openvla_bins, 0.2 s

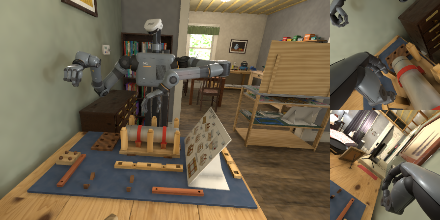R -470 -121 838, -4 100 -8, 4 -8 -100, 0, tips 16 40 107, 24 51 108, 6 44 69, -13 41 61. L -79 0 953, -6 96 29, 100 7 0, 49, tips 17 -14 123, 26 -79 125, 6 -79 125, -15 -79 121. Base. Camera 1322, 5 -94 -34

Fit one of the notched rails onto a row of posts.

128 128 128 128 128 128 0 128 128 128 128 128 128 128 128 128 128 128 128 159 133 106 126 128 128 130 128 128 128 128 128 128 128 128 128 128 128 128 128 128 128
